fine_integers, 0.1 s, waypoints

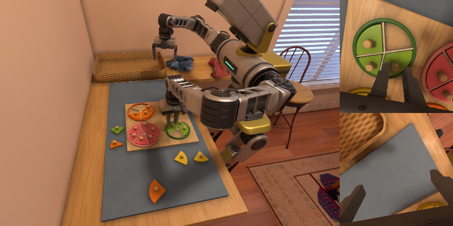R 318 -360 1026, 0 0 -100, -93 37 0, 110. L 363 54 911, 0 0 -100, 100 8 0, 22. Base. Camera 531 640 1497, -19 -73 -66, -97 22 4
31782,-35967,102558,-17601,26007,-30,10984,36315,5440,91125,21262,23121,-69,2237,0,0,0

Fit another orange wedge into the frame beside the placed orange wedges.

31805,-35901,102590,-17731,26034,-8,10984,37154,7505,92225,21282,23124,107,3137,-17,11,0
